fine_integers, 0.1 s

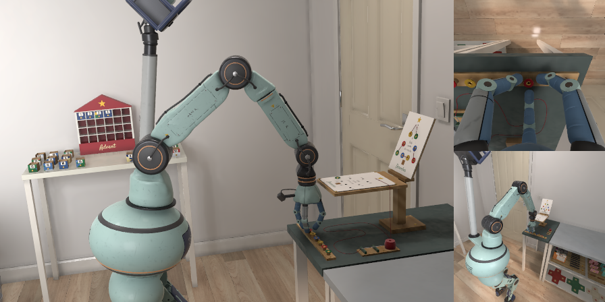R 467 -20 831, 0 0 -100, 35 94 0, 28, tips 0 -22 146, 19 11 147, -19 11 147. Base. Camera 228 -1695 1517, -1 97 -24, 100 -1 -7
46726,-2005,83120,-5632,-30880,52,2757,0,-2174,14637,1873,1113,14659,-1904,1066,14670,0,0,0

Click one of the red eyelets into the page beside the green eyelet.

46938,-2025,83120,-5631,-30880,52,2606,0,-1929,14637,1679,962,14657,-1657,974,14668,5,16,-1
